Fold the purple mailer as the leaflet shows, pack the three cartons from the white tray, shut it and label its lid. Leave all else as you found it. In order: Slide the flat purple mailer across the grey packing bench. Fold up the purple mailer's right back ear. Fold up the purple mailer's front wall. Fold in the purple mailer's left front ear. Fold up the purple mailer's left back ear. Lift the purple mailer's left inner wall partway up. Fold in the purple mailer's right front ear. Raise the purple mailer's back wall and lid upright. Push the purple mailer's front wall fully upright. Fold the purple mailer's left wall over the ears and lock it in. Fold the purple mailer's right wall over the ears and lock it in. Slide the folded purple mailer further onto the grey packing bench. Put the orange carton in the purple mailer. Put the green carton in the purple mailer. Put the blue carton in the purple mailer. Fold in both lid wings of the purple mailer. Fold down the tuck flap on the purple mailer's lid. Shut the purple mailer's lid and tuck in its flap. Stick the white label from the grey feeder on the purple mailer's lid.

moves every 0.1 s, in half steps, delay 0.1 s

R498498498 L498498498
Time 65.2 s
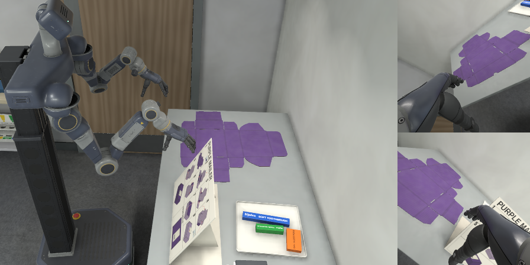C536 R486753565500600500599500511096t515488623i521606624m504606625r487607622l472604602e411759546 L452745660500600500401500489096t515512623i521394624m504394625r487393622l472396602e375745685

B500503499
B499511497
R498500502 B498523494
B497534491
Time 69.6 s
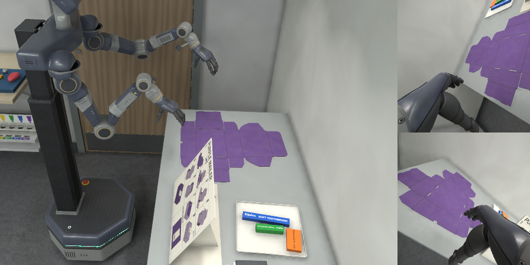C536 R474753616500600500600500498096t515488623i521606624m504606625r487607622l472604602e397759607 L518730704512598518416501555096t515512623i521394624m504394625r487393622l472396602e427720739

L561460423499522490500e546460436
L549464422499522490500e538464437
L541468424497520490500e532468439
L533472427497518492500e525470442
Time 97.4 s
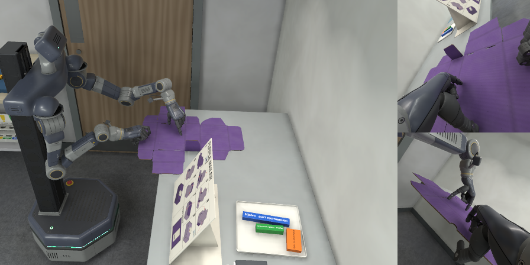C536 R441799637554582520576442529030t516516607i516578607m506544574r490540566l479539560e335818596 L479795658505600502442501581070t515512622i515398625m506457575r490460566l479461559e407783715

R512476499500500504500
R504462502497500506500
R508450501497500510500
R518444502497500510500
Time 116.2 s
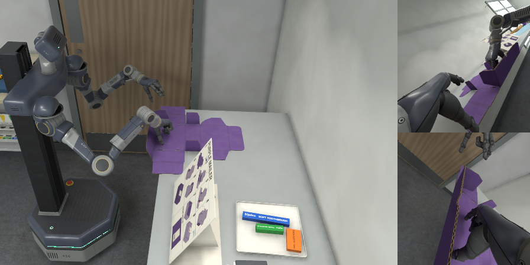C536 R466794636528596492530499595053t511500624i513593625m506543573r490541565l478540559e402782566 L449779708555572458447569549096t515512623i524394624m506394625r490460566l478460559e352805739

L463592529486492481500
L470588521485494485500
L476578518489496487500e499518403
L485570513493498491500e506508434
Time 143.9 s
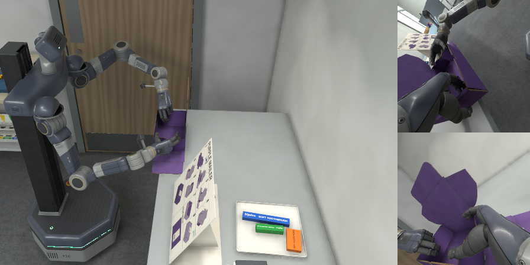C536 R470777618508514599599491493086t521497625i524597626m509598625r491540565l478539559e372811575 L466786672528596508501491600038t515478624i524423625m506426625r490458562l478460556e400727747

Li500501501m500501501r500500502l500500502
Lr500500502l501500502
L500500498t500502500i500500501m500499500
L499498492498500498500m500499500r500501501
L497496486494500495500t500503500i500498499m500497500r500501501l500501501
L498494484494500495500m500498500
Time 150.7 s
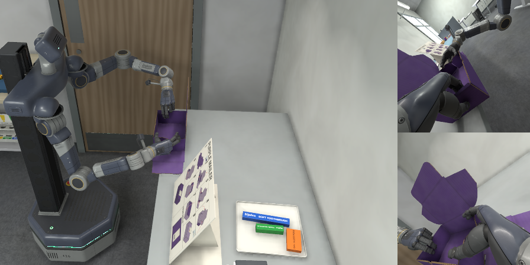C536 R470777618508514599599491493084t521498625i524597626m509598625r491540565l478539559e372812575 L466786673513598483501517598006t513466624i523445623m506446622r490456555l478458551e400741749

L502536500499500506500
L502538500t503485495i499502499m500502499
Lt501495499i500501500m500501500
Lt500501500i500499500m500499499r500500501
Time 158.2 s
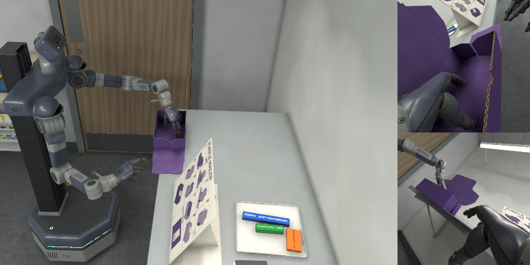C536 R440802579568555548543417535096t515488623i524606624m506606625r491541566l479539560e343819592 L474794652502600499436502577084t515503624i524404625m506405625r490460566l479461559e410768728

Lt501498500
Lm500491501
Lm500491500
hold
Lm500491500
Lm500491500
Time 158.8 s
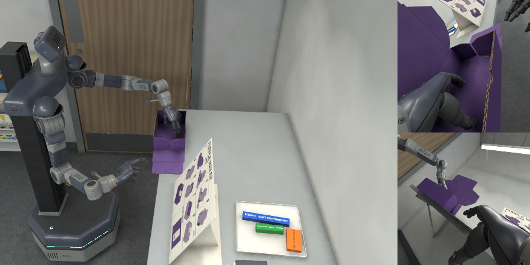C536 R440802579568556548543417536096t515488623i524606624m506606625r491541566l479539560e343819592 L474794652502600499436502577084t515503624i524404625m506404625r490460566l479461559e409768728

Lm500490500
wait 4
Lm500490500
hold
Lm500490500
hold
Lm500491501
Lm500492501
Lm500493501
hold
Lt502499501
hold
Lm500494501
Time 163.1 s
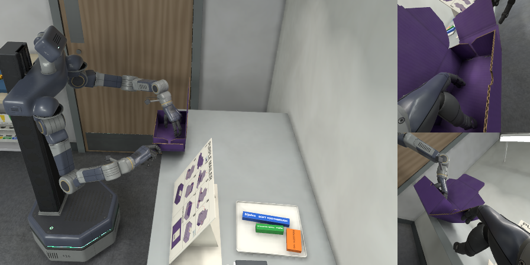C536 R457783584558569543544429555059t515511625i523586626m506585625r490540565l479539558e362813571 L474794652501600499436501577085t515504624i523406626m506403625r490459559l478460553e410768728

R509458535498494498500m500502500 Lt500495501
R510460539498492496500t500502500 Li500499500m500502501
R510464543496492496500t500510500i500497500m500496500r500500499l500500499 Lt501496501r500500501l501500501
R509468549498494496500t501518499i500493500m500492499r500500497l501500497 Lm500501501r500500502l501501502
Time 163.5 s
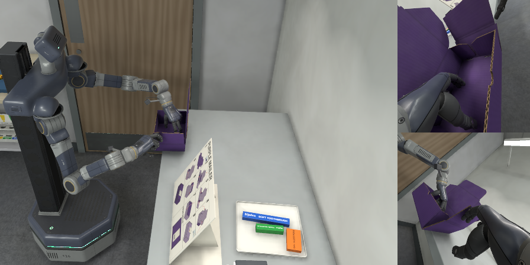C536 R459774592557569545539429559065t515507624i523586626m506588625r490540566l479539560e368810567 L474794652501600499436501577086t514505624i524405626m506403625r490459560l478460554e410768728

R509470551498494496500t502528496i500487499m500486498
R509478553498490498500t500497500i501499500m500497500r500500499l501500500 Lt501495501m500502501r500500502
R513490555500480498500i501504500r500500502l500500502 Lt501493501i500501500m500503501r499500500
R515504556498468500500i501508500e535478489 Lr500500499l500499499
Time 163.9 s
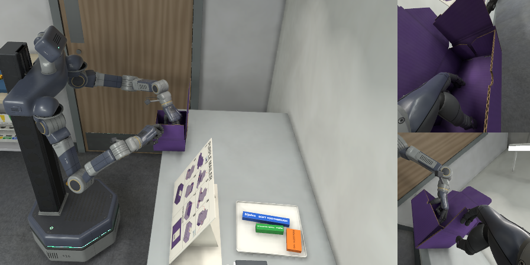C536 R461769604555568548533429562040t516523624i523577625m506579624r490540564l479539558e374807567 L474794652501600500436501577085t514504624i524405626m506403625r490459562l479460556e410768728

R515516550496464502500i501506500 Lr500500498l500499498
R516522544492466501500i501506500
R516530540486468503500i501506500 Lt501494501m500502501
R513536533482472504500i501505500 Lt501495501
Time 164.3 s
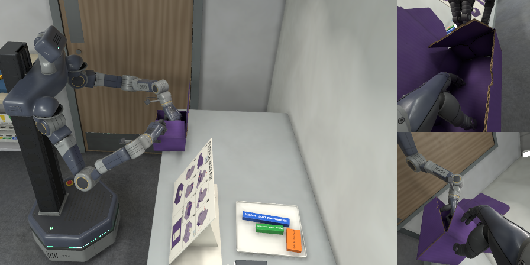C536 R464772614540571557516433572055t515512624i524582625m506581625r490540566l479539559e382802565 L474794652501600500436501577086t514505624i523405626m506403625r490459560l478460554e410768728

R512538521476480504500 Li501500500r500500501l500500501
R509534513470488503500i500501500 Lt501496501m500501501
R503520508468492501500i500499500 Lr500500502l501501502
R501510508470494501500t500503500i499499500m500499500
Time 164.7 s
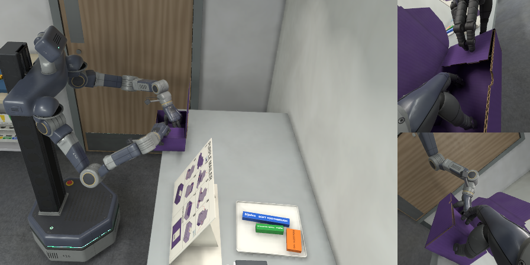C536 R465780618530583547507449585057t515512624i524586625m506582625r490540566l479539559e390795564 L474794652501600500436501577086t515505624i524405626m506403624r490459561l478460555e410768728

R499504510470496499500t500507500i499496501m500497500r500500499l500501499 Lt501495501i499500500m500502501
R499504510470496499500t500508500r500500497l500500498 Lt501494501i500501500
R499504508470496499500t500507499i500496500m500496500l501500497 Lr500500499l500500499
R499504508470496499500t500507499i500497499r500500497l501500497 Li500501500
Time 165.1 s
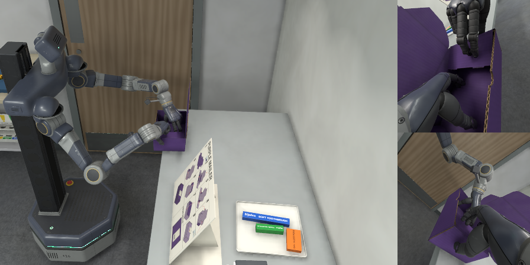C536 R465781619529591528503469595051t515515625i523583626m506579625r490540564l479539558e395789562 L474794652501600500436501577086t514504624i524405626m506403624r490459562l479461556e410768728

R499504510470496499500t500507499i500497499m500497499r500500497
R499506508472496499500t500507499i500497500m500497500l500501498e521468494 Lt501495501
R497510506476496498500t500508499r500501498
R498514502478498498500
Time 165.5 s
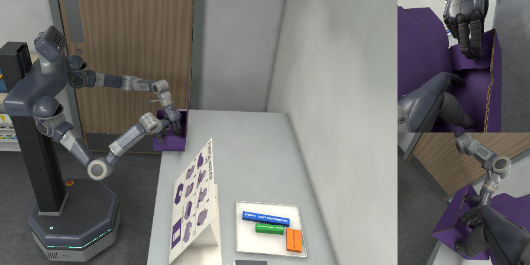C536 R465782619530595509500491600046t515517624i523579625m506576625r490540561l479540555e400782561 L474794652501600500436501577086t514505624i524405626m506403624r490459561l479461555e410768728

R500516502480500498500t500508499i501498500m500498500r500501500 Lt501496500i499500500m500501501r500500501l500500501
R500516502482500498500t501508500i501497500m500497500l500500501
R500514500482500500500t501509499i501496500m500496499
R500512500484500503500t501510499i500496500m500496500
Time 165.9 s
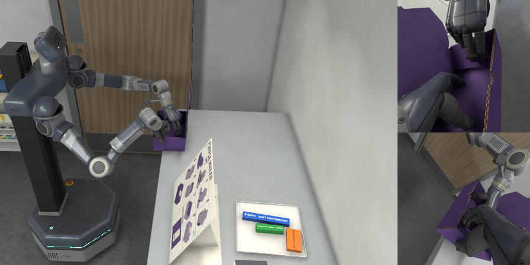C536 R465785618531595495500506600039t515521624i523577625m506574625r490541561l479540555e402779561 L474794652501600500436501577086t514505624i523405625m506403624r490459562l478461556e410768728

R502510498486500503500t501511498i500495499m500495499 Lt501497501r500500501l501500501
R500510498486500503500t502512498i500495499m500495499 Li500499500
R500510500486500505500t502512498i500494500m500494499 Lr500500502
R500508500487500505500t502512498i499494500 Ll500500501
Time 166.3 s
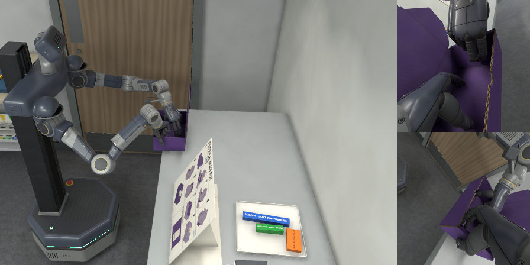C536 R465786617529594483500517598030t515526623i524572624m506570624r490541561l479540555e404776562 L474794652501600500436501577086t514505624i523404626m506403624r490459563l479461557e410768728

R500506500492500501500t502513497i499494499m500495499l500500499 Lm501501501
R500504498t502514497i499494499m500494499r499500499 Ll500500501
R500502498t502515496i500493498m500493498
R500502498t502515496m500492498 Lt500498500
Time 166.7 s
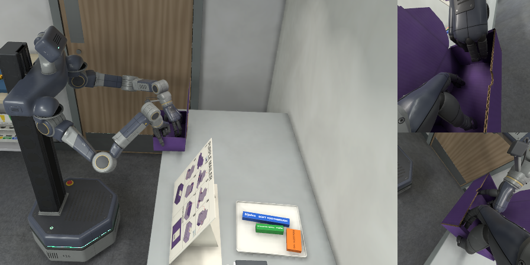C536 R465787616529593478500523597023t515530623i523569625m506567624r490541560l478540554e405774562 L474794652501600500436501577086t515505624i523404626m506403624r490459564l479461558e410768728

R500504496t502516495i500492498m500491497 Lr500501501
Rt502518495m500490497r500501499l501501499
R500504496t502519494i499491498m500489496 Lm500501501
Ri499490498m500488496r500501499
Rt502520493r500500499l500500499
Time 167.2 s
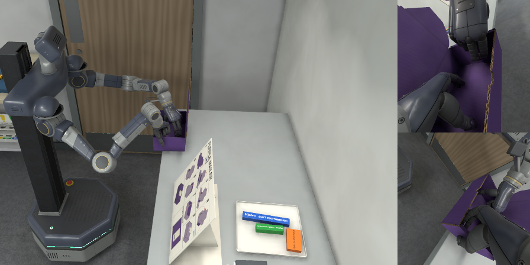C536 R465787616529593479500522597022t515531623i524568625m506567625r490542559l479541553e405774562 L474794652501600500436501577086t515505624i523404625m506403624r490460565l479461558e410768728

Rt502521492i499489497m499487495
hold
Rt503523492i498488497m499486495r500501499
Rt503524491
Rt503525490i499487496m500485494r500501499l500501499
R500504496502500502500
R500502496508500501500t504527489i499486496m500484493r500500499
R501502494514500501500
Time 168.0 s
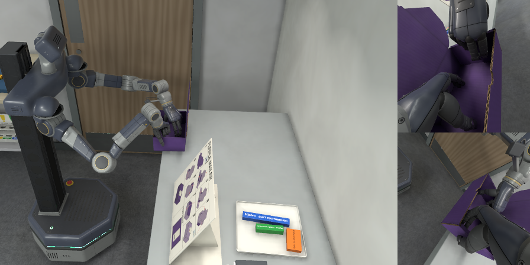C536 R465787616528594480499520598020t515532623i524568625m506567625r490543557l478542552e405774562 L474794652501600499436501577086t515505624i523404625m506403624r490460565l479461558e410768728

R501500494516500501500
R501500494516500499500t504528489i498485496m499482493r500500499l500500499
R498498496516500499500t503526490
R500498496516502499500t503524491m498483493
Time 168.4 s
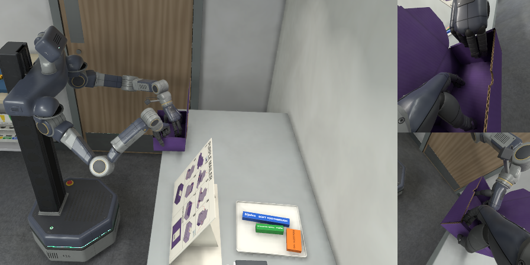C536 R465786615529596492499508600018t515534623i524567625m507566625r490543557l478542551e402778561 L474794652501600499436501577086t515505624i523404625m506403624r490460565l479461558e410768728

R500498496516500501500t503521492i498487496m498484493r500501499
R501498494516500501500t503518494i499489497m499486494
R501498494516500499500t503517494m500487494
R500496496514500499500t504520492i498487496m500485493
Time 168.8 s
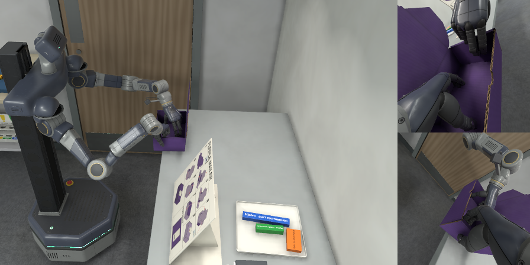C536 R465786615528596504500496600016t515535623i524567625m506565625r490543556l478542551e400781560 L474794652501600499436501577086t515505624i523404625m506403624r490460565l479461558e410768728

Rt504523490i498486495m499484492
R500498498t504525490i498485495m499483492
hold
Rt504526489i498484495m500481491
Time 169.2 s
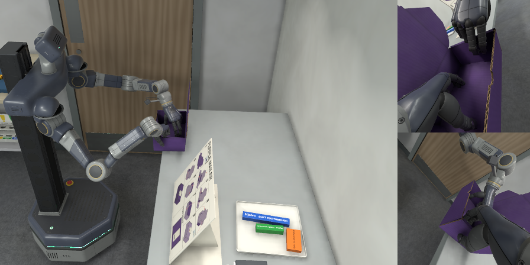C536 R465786615528596509499491600015t515535623i524566625m506565625r490543556l478542551e398783560 L474794652501600499436501577087t515505624i523404625m506403624r490460565l479461558e410768728

hold
hold
R500498498504500500500
R498496498508500501500
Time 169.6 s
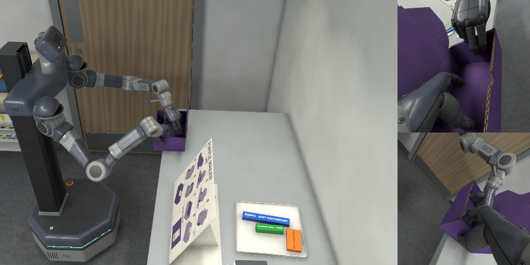C536 R465786615528596509499491600015t515535623i524566625m508564625r490543556l478542551e398783560 L474794652501600499436501577087t515505624i523404625m506403624r490460565l479461558e410768728

R498496496510500499500
R498494496510500499500
R498494496510500501500
R500492498508500501500
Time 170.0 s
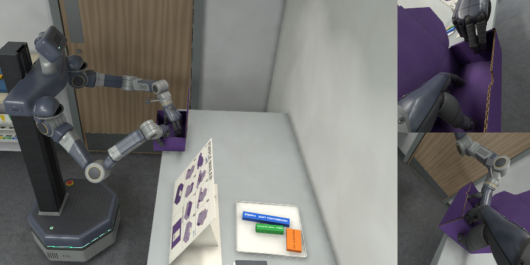C536 R465786614528595516500484599014t515536623i524565625m508564625r490543556l478542551e397785560 L474794652501600499436501577087t515505624i523404625m506403624r490460565l479461558e410768728

R500492498506500499500
Rt505525489
hold
hold
R498492498496502500500
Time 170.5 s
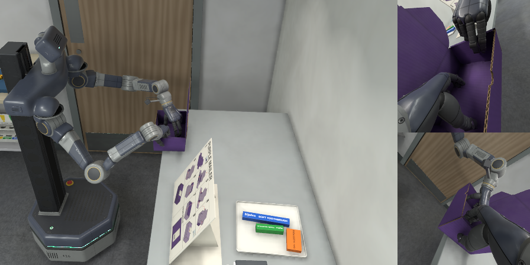C536 R465786614528594519499481598013t516536623i524564625m508564625r490543556l478542551e396786560 L474794652501600499436501577087t515505624i523404625m506403624r490460565l479461558e410768728

R498492496490502501500
R499492494488500501500
R499492494488500499500
R499492492488500499500t504524489m497481490e509480491
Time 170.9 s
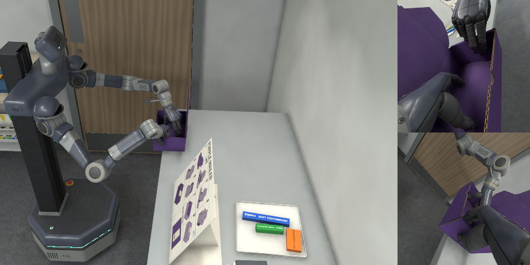C536 R465785614528595513500487599013t516536623i524565625m508564625r490543556l478542551e398784560 L474794652501600499436501577087t515505624i524404625m506403624r490460565l479461558e410768728

R499492490488500499500
R499492490492502499500
hold
hold
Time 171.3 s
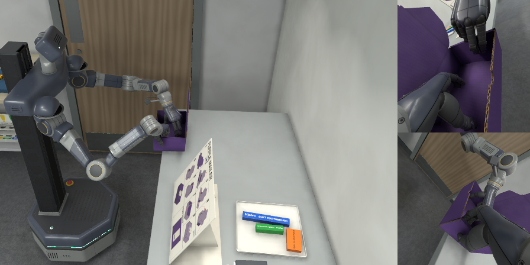C536 R465785614528596506499494600013t516536623i524565625m507564625r490543556l478542551e399782559 L474794652501600499436501577086t515504624i524403625m506403624r490460565l479461558e410768728

R501494492t502512496i499492498m499490496
R500496496t501500500i500499500m500499500
R500498500t500499500i500502500m500501500
R500500504t500497500i500502500m500502500
R499502508t500496500i500503500m500503500
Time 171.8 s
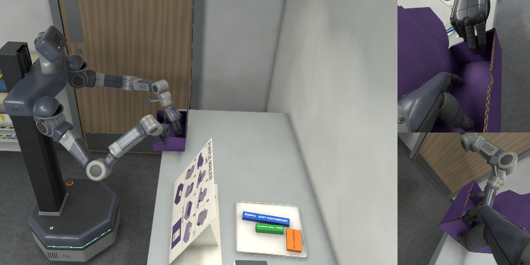C536 R465785614528596506500494600018t516535623i524568625m507566626r490543556l478542551e399782559 L474794652501600500436501577087t514505624i523404625m506403624r490460565l479461558e410768728

R501504510498500500500t500491500i500505500m500505499r500499502l500499501
R501508510486500501500t499490500i500505499m500505499r500496504l501497503
R501510510474500502500t499491500i499504499m500504499r500499505l501499504
R499510510468500501500t499496501i499503500m500501500r500499503l501499503
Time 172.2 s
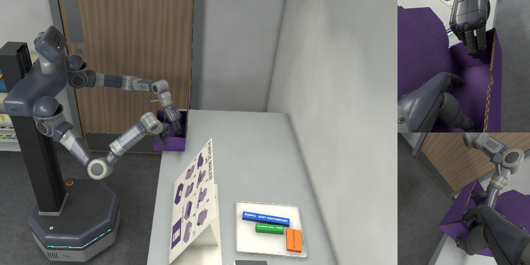C536 R465786616528596499500501600033t516525623i524573625m507572625r490541558l478540553e400781560 L474794652501600499436501577087t514505624i523404625m506403624r490460565l479461558e410768728

R499508510470498499500t499503501i499502501m500496501r500500507l501500506
R500506504482498500500r500499506
R500504498t500505500m500501500
R501502494t501505499i500497500m500497499r500500501l500500501
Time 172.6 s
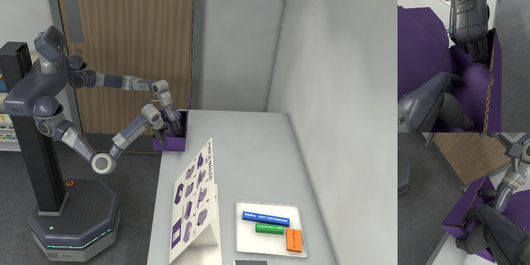C536 R465787617528594482499519598033t515525625i523576626m507570626r490540566l479539559e404776562 L474794652501600499436501577087t514505624i523404625m506403624r490460565l479461558e410768728

R501500494t501515496i500491499m499492497r500500498l500500498
R501500494t501510497i500494499m499492498r500500497
R500500496t501510497i500494499m500493498r500500497l501500497
R500500498t501510498i500496499m500494499r500500497
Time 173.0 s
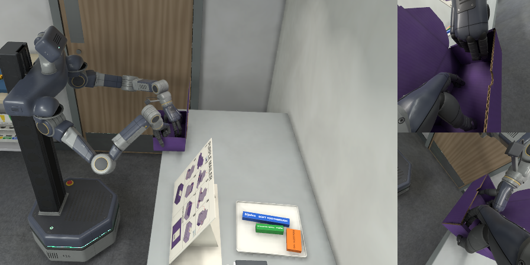C536 R465788615528594483499518598022t515532623i523570625m506567624r490541564l479539557e404776562 L474794652501600499436501577087t514505624i523404625m506403624r490460565l479461558e410768728

Rt501511497i500495499m500493498r500500497l500500498
Rt501512497i499494499m500492498r500500497l500500498
Rt501513496i499493499m500490497
Rt501514496m500489497r500501498l500501498
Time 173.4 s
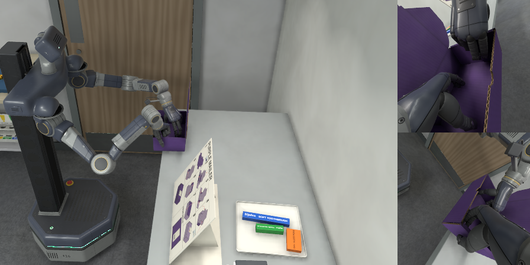C536 R465787615528594483499518598021t516533623i523569625m506567625r490540560l479539554e404776561 L474794652501600499436501577087t515505624i523404625m506403624r490460565l479461558e410768728

Rt501516495i499492498
Rt501517494m499488496
Rt501518494i499492498
Rt501519493i499491498m499487495r499501499
R500500498504500500500t502520493
R500498496510502499500t502521492m500486495
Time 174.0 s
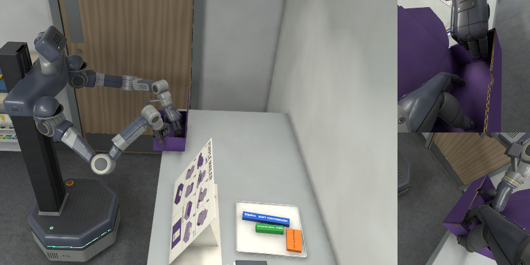C536 R465787615528595484499517598020t515533623i523568625m506567625r490542559l479540553e404776561 L474794652501600499436501577087t515505624i523404625m506403624r490460565l479461558e410768728

R500498496512502499500t502522491i499489497m500485494l500501499
R500496496512500499500t502523491i499488497m500484494
R500496496512500499500
R500494496512500501500t502524490i499487496m499482493r500500499
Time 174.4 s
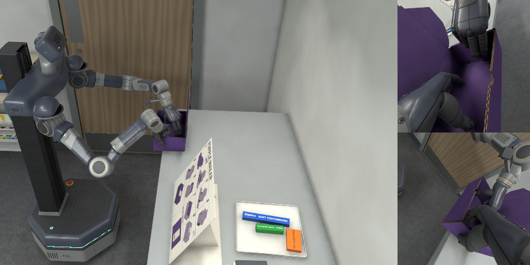C536 R465787615528596493499508600017t515535623i523568625m507566626r490542558l478541552e402779560 L474794652501600499436501577087t515505624i523404625m506403624r490460565l479461558e410768728

R500494496512500501500t503525489i499486496m499482492
R501494494512500499500t503526489i499486496m499481492r500501499l500500499
R501494494512500499500t503527488i498486496m499481491
R501494494512500499500
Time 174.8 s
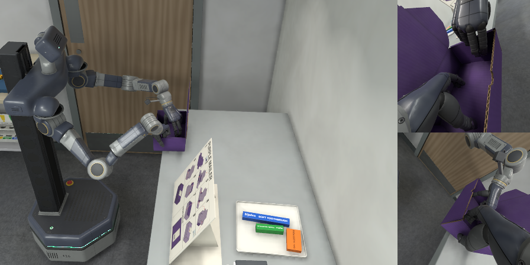C536 R465787615528596501499499600015t516536623i524567625m508565626r490543557l478542552e400781560 L474794652501600499436501577087t515505624i523404625m506403624r490460565l479461558e410768728

Rt503528487i498485495m498480490r500500499
R500494496504502500500
hold
hold
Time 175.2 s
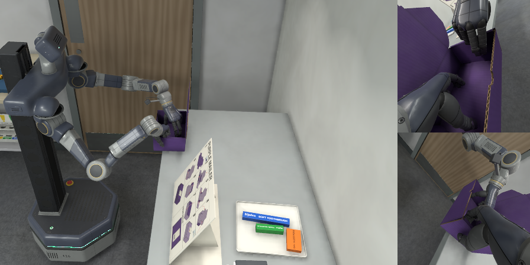C536 R465787614528596505499495600014t516536623i523566625m509565626r490544556l478541551e399783560 L474794652501600499436501577087t515505624i523404625m506403624r490460565l479461558e410768728

hold
R499494494504500500500
R499492492508500501500
R499492492510500499500
R499492490512500499500
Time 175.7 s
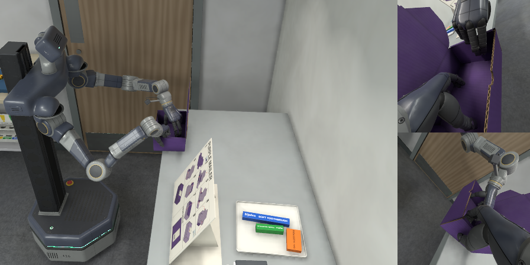C536 R465787614528596508499492600014t516536623i523566625m509565626r490544556l478541551e398783560 L474794652501600499436501577087t515505624i524404625m506403624r490460565l479461558e410768728

R499490488512502501500
R499490488510502501500
hold
hold
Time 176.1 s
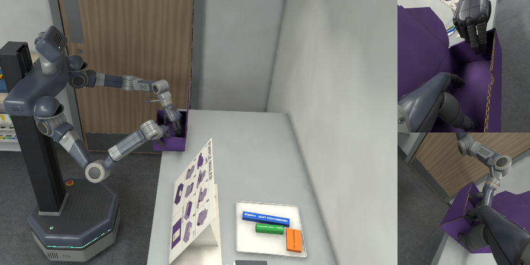C536 R465786614528595515499485599014t516537623i523566625m509565626r490544557l478541551e397785560 L474794652501600499436501577087t515505624i524404625m506403624r490460565l479461558e410768728

Rt503526488m496479490
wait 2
R499490492492502499500
R501488492482502500500e515472489
R501488494478502500500
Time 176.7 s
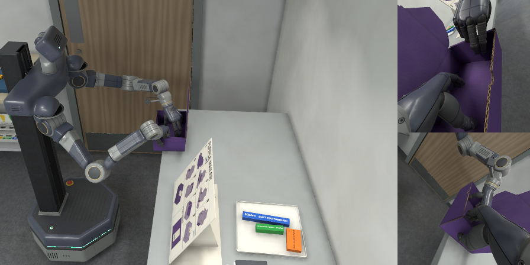C536 R465786614528596511499489599013t516537623i523566625m508565626r490543556l478541551e398783559 L474794652501600499436501577087t515505624i524404625m506403624r490460565l479461558e410768728

R499488494476502498500
R499488494474502498500m497478488
R501488492476502500500
R501490490484502501500
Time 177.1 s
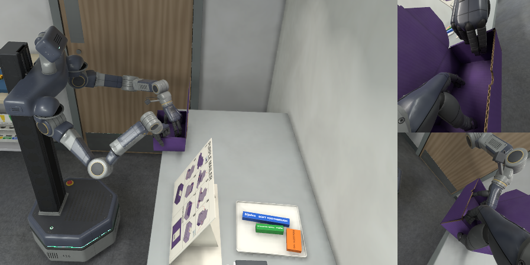C536 R465786614528596496499505600014t516538623i523567625m507566626r490543556l478541551e401779559 L474794652501600499436501577087t515505624i524403625m506403624r490460565l479461558e410768728

hold
Rt502524489m499478489
hold
R501492490498502498500
